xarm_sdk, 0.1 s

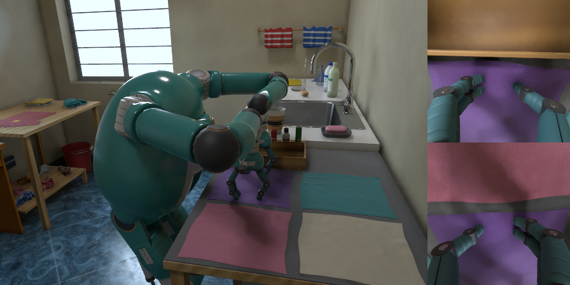R 330 -112 17, -1 0 -100, -100 -3 1, 50, tips 0 -34 145, 12 33 147, -12 32 147. L 325 74 17, -1 0 -100, 100 3 -1, 49, tips 0 33 145, 12 -33 147, -12 -33 147. Base. Camera 516 -1001 524, -29 89 -35, 95 30 -4
right.set_servo_cartesian([329.5, -111.6, 17.1, 179.4, 0.0, -88.4])
right.set_gripper_position(336)
right.move_thumb(0.0, -34.3, 145.4)
right.move_index(11.5, 33.0, 146.5)
right.move_middle(-11.5, 32.3, 146.8)
left.set_servo_cartesian([324.6, 74.3, 17.0, -179.3, -0.3, 91.6])
left.set_gripper_position(331)
left.move_thumb(0.0, 33.3, 145.2)
left.move_index(11.5, -32.9, 146.7)
left.move_middle(-11.5, -32.9, 146.6)
base.move(0.0, 0.0, 0.0)

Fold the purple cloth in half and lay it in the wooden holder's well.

right.set_servo_cartesian([329.6, -111.6, 14.0, 179.5, 0.1, -88.4])
right.set_gripper_position(142)
right.move_thumb(0.0, -15.5, 140.8)
right.move_index(11.5, 18.9, 143.5)
right.move_middle(-11.5, 18.3, 143.7)
left.set_servo_cartesian([324.9, 74.4, 14.0, -179.5, -0.3, 91.6])
left.set_gripper_position(171)
left.move_thumb(0.0, 18.3, 141.7)
left.move_index(11.5, -20.8, 144.2)
left.move_middle(-11.5, -20.8, 144.1)
